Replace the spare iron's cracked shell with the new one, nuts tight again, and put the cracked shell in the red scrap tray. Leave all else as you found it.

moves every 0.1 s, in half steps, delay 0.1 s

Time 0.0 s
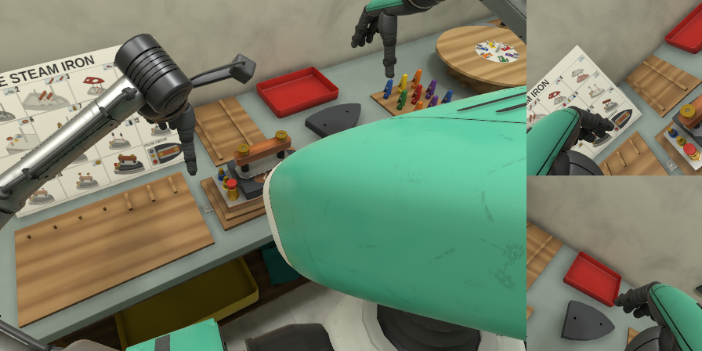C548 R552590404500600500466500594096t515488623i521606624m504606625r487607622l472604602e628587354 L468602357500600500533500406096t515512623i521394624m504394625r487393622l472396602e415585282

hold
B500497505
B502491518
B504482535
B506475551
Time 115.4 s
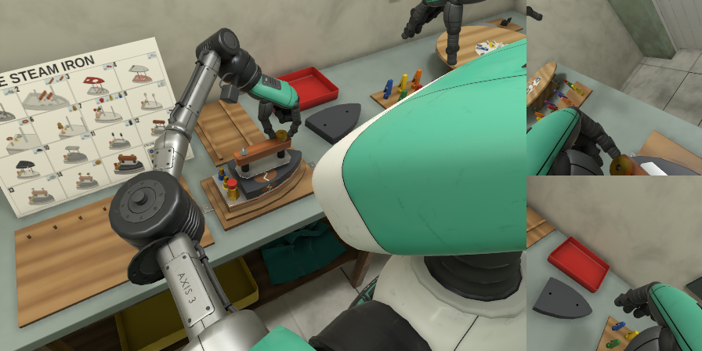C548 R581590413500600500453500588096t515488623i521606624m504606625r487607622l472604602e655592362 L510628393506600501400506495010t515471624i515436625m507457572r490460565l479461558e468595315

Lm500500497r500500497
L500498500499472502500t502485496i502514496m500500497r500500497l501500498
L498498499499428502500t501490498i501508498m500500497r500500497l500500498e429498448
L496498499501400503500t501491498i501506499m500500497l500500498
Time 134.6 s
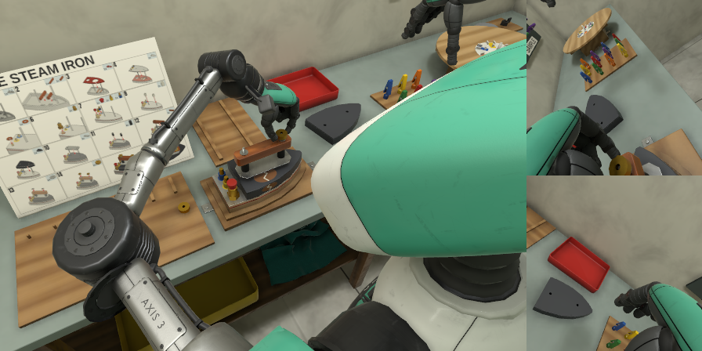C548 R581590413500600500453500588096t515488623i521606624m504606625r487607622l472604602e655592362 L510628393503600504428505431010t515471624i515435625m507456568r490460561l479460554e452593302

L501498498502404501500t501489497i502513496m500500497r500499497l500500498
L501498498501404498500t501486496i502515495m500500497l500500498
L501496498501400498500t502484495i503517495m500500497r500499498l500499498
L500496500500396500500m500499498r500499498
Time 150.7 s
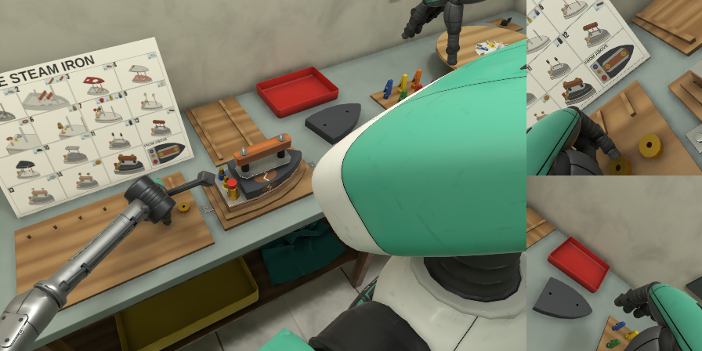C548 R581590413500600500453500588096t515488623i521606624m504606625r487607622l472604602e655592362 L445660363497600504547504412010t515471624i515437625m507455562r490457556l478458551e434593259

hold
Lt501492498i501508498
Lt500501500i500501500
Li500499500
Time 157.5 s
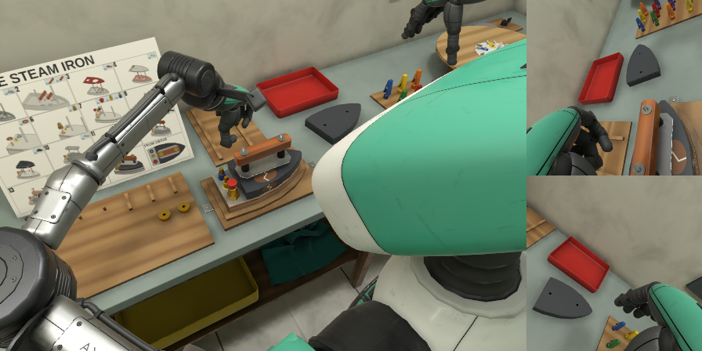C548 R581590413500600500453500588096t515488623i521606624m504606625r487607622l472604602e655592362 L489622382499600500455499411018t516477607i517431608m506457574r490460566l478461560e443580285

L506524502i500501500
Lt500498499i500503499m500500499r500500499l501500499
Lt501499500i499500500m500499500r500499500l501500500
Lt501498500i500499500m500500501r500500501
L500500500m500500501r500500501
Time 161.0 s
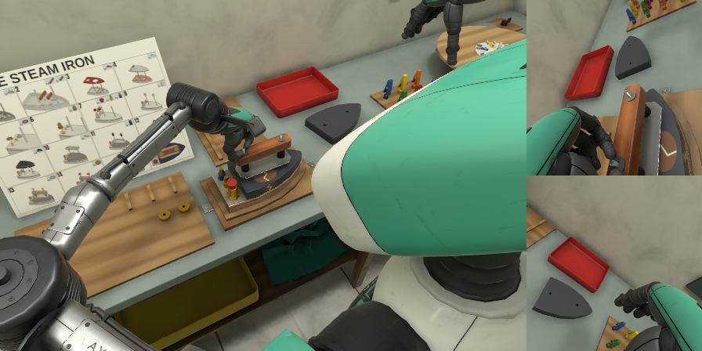C548 R581590413500600500453500588096t515488623i521606624m504606625r487607622l472604602e655592362 L489633383500600499455499411004t518467606i518440608m506456567r490460559l479460554e442586286

L500450500e503474497
L499448497
L493450491500494500500m500500499r499499499
L484458480500486500500
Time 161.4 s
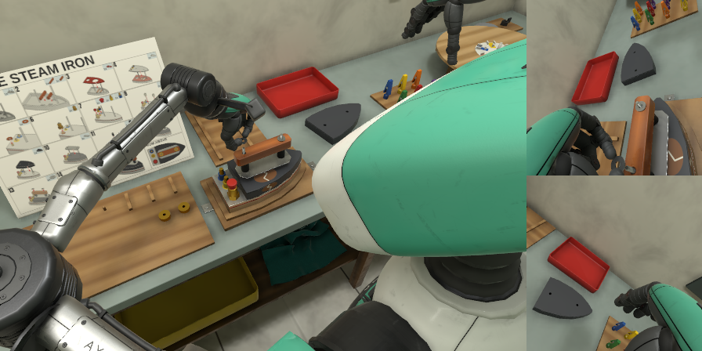C548 R581590413500600500453500588096t515488623i521606624m504606625r487607622l472604602e655592362 L489623382500600499456500410004t518467606i518440608m506456565r490459558l479459552e442581285

L463478455500470500500
L447502433500454500500
L441536427500444500500e474492411
L445562432500442500500
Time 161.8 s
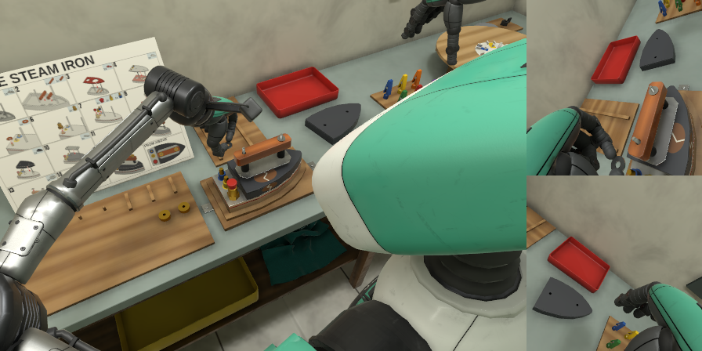C548 R581590413500600500453500588096t515488623i521606624m504606625r487607622l472604602e655591362 L478625369500600500489500401004t518467606i519440608m506456565r490458557l478459552e438579270

L453578439500442500500t499498499r500499500
L456586444500442500500
L455588446500442500500
L459586448498446499500
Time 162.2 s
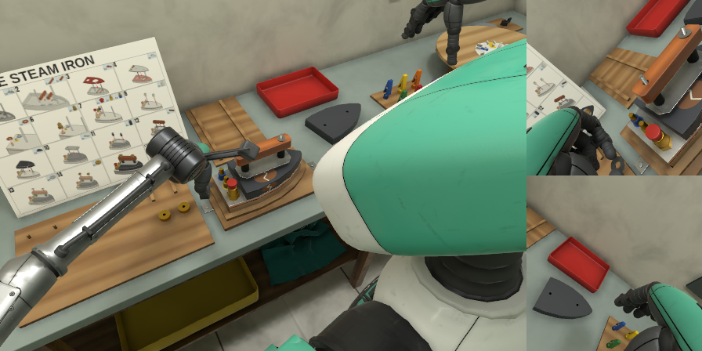C548 R581590413500600500453500588096t515488623i521606624m504606625r487607622l472604602e655591362 L469640359501600501525501403004t518467606i519441608m506456565r490458558l478459552e435584259

L468578459498458499500e495524484
L479566474499472502500e498520495
L488558485499484502500e499520504
L496552494t500499499m500500501r500500501l500500501e498518506
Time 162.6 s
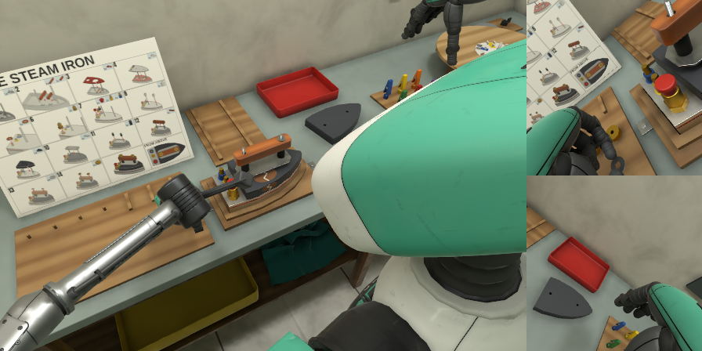C548 R581590413500600500453500588096t515488623i521606624m504606625r487607622l472604602e655591362 L464656352500600500547500412004t518467607i519441608m506456565r490458558l478459552e434589257

L499550497m500500502r500501502
L500542500l501501502
L501530498i500504498m500500502
L500518500
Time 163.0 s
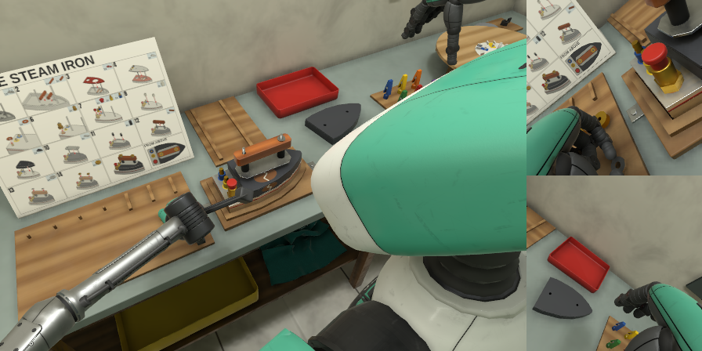C548 R581590413500600500453500588096t515488623i521606624m504606625r487607622l472604602e655592362 L464664352500600500547500411004t518467607i518441608m506456567r490459560l479460554e434592258

L500510500
L500508500
L500506500
hold
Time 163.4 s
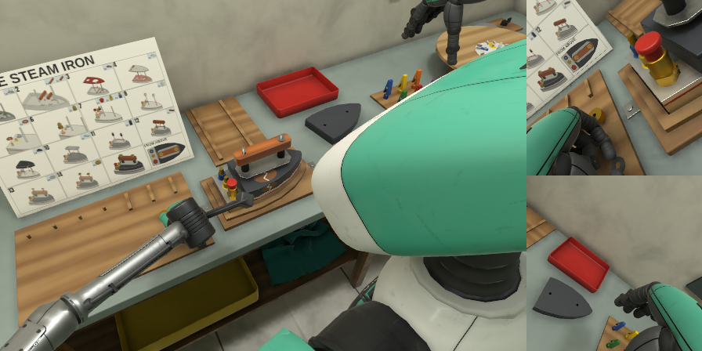C548 R581590413500600500453500588096t515488623i521606624m504606625r487607622l472604602e655592362 L464665352500600500547500411004t518468607i518441608m506456567r490459560l479460554e434593258

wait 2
Lt500499500i501502499
Lt500499500i500501500
Lt500501500i500499500
Lt500502500i499498500
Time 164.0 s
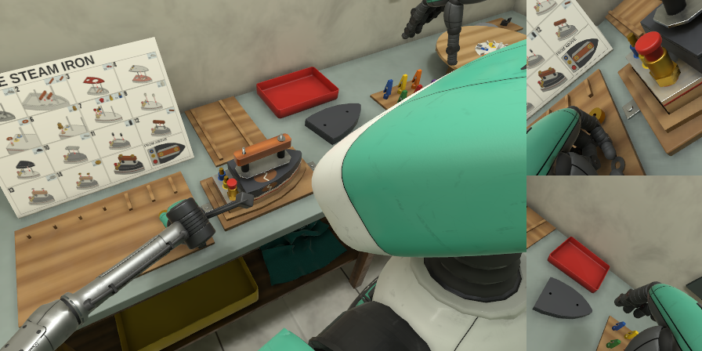C548 R581590413500600500453500588096t515488623i521606624m504606625r487607622l472604602e655592362 L464665352500600500547500411005t518468606i518441608m506456567r490459560l479460554e434593258

Lt500503500i499497500
Lt500504501i499496501
Lt499510500i498488500m500500502r500500502l500500502
Lt499513501i498485500
Lt499513501i498486500m500501505
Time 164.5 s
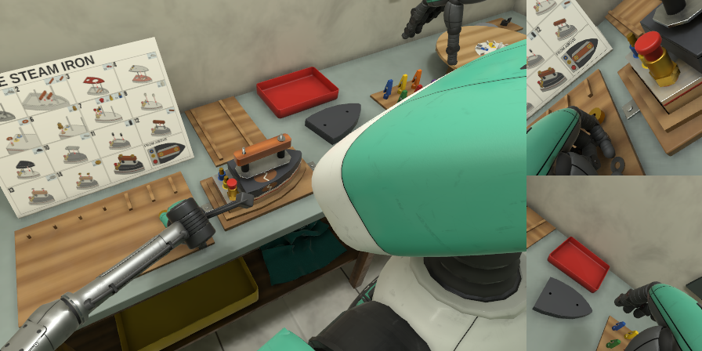C548 R581590413500600500453500588096t515488623i521606624m504606625r487607622l472604602e655592362 L464665352500600500546500411014t517474606i517434607m506456568r490459561l479460555e434593258

Lt499509500i499491500m500501505r500500502l500500502
Lt500502500i500497500r500501504l500501504
Lt500499500i500503500l500501503
Lt500496499i501507499m500500498r500500499l501500499
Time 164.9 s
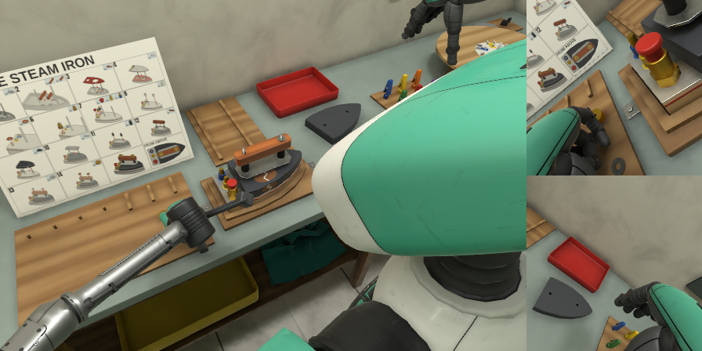C548 R581590413500600500453500588096t515488623i521606624m504606625r487607622l472604602e655592362 L464665353500600500547500411026t516481606i516423607m506457574r490459564l478461559e434593259

Lt500496499m500500497
Lm500500497r500500497
L500486500t500497500m500500497r500500497l500500498
L500460500t500497500i500501500m500500497l500500498
